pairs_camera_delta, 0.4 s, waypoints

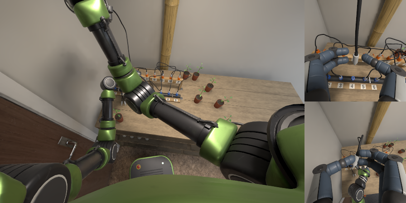R -199 -344 473, 17 -31 93, 98 14 -13, 5, tips 0 -8 128, 12 15 130, -12 11 132. L -136 -217 799, 14 -59 80, 99 11 -10, 27, tips 0 22 129, 12 -22 130, -12 -22 131. Base. Camera 1709, 0 -51 -86

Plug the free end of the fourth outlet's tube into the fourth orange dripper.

R: position x=+0 y=+1 z=-1 grip=-5 thumb thumb_x=+0 thumb_y=+5 thumb_z=-2 index index_x=+0 index_y=-2 index_z=-1 middle middle_x=+0 middle_y=-9 middle_z=-5 | L: position x=-1 y=+1 z=-1 rotation rx=+0.7 ry=+0.0 rz=+0.0 grip=+1 thumb thumb_x=+0 thumb_y=+0 thumb_z=+0 index index_x=+0 index_y=+0 index_z=+0 middle middle_x=+0 middle_y=+0 middle_z=+0 | base forward=+0 left=+0 turn_left=+0.0
